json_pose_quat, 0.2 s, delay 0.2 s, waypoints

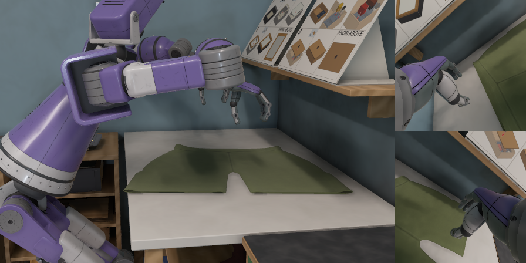R 500 -62 183, 14 -1 -99, 99 -7 14, 60, tips 15 9 124, 21 84 126, 4 85 125, -12 85 122. L 471 312 178, 10 -1 -100, -99 7 -10, 60, tips 15 -9 124, 21 -84 125, 4 -84 125, -12 -85 122. Base. Camera 93 -1423 463, 17 96 -22, 98 -18 1
{"right": {"position": [0.500, -0.062, 0.183], "rotation": [0.052, 0.729, 0.681, 0.047], "gripper": 0.060, "thumb": [0.015, 0.009, 0.124], "index": [0.021, 0.084, 0.126], "middle": [0.004, 0.085, 0.125], "ring": [-0.012, 0.085, 0.122]}, "left": {"position": [0.471, 0.312, 0.178], "rotation": [0.034, -0.682, 0.729, -0.036], "gripper": 0.060, "thumb": [0.015, -0.009, 0.124], "index": [0.021, -0.084, 0.125], "middle": [0.004, -0.084, 0.125], "ring": [-0.012, -0.085, 0.122]}, "base": [0.000, 0.000, 0.000]}

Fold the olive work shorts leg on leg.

{"right": {"position": [0.536, -0.100, 0.142], "rotation": [0.037, 0.725, 0.687, 0.034]}, "left": {"position": [0.513, 0.288, 0.144], "rotation": [0.026, -0.689, 0.724, -0.027], "gripper": 0.061}}
